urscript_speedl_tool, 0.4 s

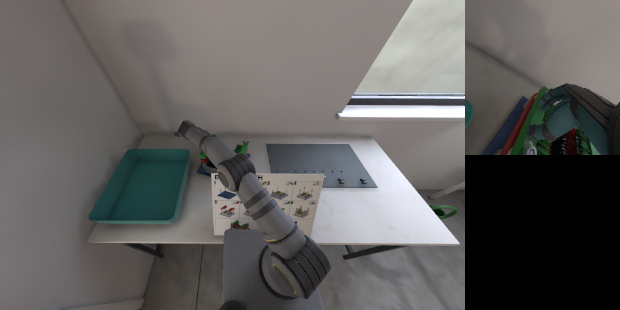R -153 603 589, -2 100 3, 42 -2 91, 38, tips 12 14 104, 20 65 105, 6 64 105. Base. Head 0 50. Camera 748, 0 77 64, 100 0 0

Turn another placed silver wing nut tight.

speedl(in_tool([-0.058, -0.011, -0.003, 0.00, 0.00, 0.00]), a=5)
rq_move(137)
set_thumb([0.000, 0.000, 0.000])
set_index([0.000, -0.002, 0.000])
set_middle([0.000, 0.000, 0.000])
set_base([0.000, 0.000, 0.000])
set_head([0.00, 0.00])
